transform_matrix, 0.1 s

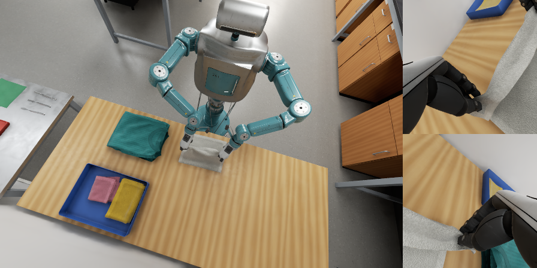R 573 -77 954, 0 0 -100, 97 -25 0, 1, tips 14 35 125, 20 50 125, 4 51 125. L 557 141 957, 0 0 -100, -95 32 0, 2, tips 14 -35 126, 22 -53 126, 3 -51 126. Base. Camera 830 26 1887, -37 -4 -93, -30 95 7
right matrix: 0.253 0.967 0.001 0.573 0.967 -0.253 -0.001 -0.077 -0.001 0.001 -1.000 0.954; gripper: 0.001; thumb: 0.014 0.035 0.125; index: 0.020 0.050 0.125; middle: 0.004 0.051 0.125
left matrix: -0.321 -0.947 0.003 0.557 -0.947 0.321 0.001 0.141 -0.002 -0.002 -1.000 0.957; gripper: 0.002; thumb: 0.014 -0.035 0.126; index: 0.022 -0.053 0.126; middle: 0.003 -0.051 0.126
base: 0.000 0.000 0.000

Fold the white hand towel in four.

right matrix: 0.278 0.961 -0.001 0.557 0.961 -0.278 -0.004 -0.077 -0.004 0.000 -1.000 0.937; gripper: 0.000; thumb: 0.016 0.053 0.120; index: 0.020 0.039 0.122; middle: 0.005 0.046 0.124
left matrix: -0.330 -0.944 0.001 0.541 -0.944 0.330 -0.002 0.141 0.002 -0.002 -1.000 0.939; gripper: 0.000; thumb: 0.017 -0.055 0.119; index: 0.021 -0.042 0.121; middle: 0.004 -0.045 0.123
